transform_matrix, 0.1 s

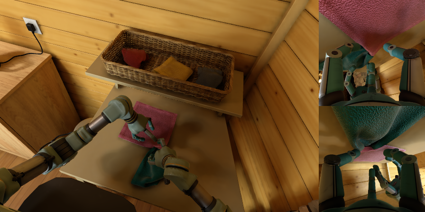R 481 -125 76, 54 36 -76, -3 91 41, 62, tips 0 -39 146, 34 19 147, -34 20 147. L 544 -56 75, 10 -52 -85, 99 3 10, 62, tips 0 39 147, 34 -19 146, -34 -19 146. Base. Camera 118 -174 874, 60 13 -79, 29 -95 7
right matrix: -0.840 -0.030 0.542 0.481 0.201 0.911 0.361 -0.125 -0.504 0.412 -0.759 0.076; gripper: 0.062; thumb: 0.000 -0.039 0.146; index: 0.034 0.019 0.147; middle: -0.034 0.020 0.147
left matrix: 0.026 0.995 0.097 0.544 0.853 0.029 -0.520 -0.056 -0.521 0.096 -0.848 0.075; gripper: 0.062; thumb: 0.000 0.039 0.147; index: 0.034 -0.019 0.146; middle: -0.034 -0.019 0.146
base: 0.000 0.000 0.000

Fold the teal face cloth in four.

right matrix: -0.816 0.077 0.573 0.479 0.322 0.884 0.339 -0.120 -0.481 0.461 -0.746 0.072; index: 0.033 0.020 0.147
left matrix: 0.030 0.995 0.090 0.544 0.852 0.021 -0.523 -0.058 -0.522 0.092 -0.848 0.076; thumb: 0.000 0.039 0.146; index: 0.033 -0.020 0.146
